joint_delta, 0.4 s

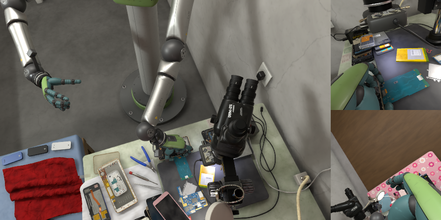R joints 46 52 -65 89 18 35 114, 577 -124 293, -5 100 -4, 91 6 42, 96, tips 15 -12 123, 21 106 124, 4 106 125, -13 107 122, -28 104 102. L joints 52 -1 -23 26 -26 -87 143, 690 289 16, 38 20 -90, 46 -89 0, 28, tips 16 -17 107, 16 -77 108, 6 -44 70, -10 -41 62, -22 -39 56. Camera 971 298 1095, -42 -9 -90, -16 99 -2

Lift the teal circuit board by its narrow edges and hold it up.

L475510495566488475506497t500499500i501503500r500500500l500500500
